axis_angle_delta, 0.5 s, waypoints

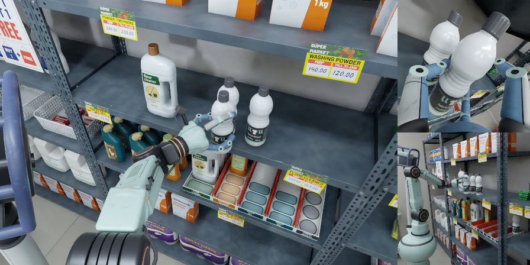R 483 -8 517, 89 -46 2, -46 -89 4, 78, tips 0 -36 148, 40 33 147, -42 32 147. Base. Camera -122 -197 1071, 66 29 -69, 40 -91 0

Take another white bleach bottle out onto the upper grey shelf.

position: 5.1 9.3 0.7; rotation: -0.03 -0.04 1.00 4.7; gripper: 6.3; thumb: 0.0 2.7 -1.0; index: -0.8 -1.7 -0.1; middle: 1.1 -1.6 -0.2
base: 0.0 0.0 0.0
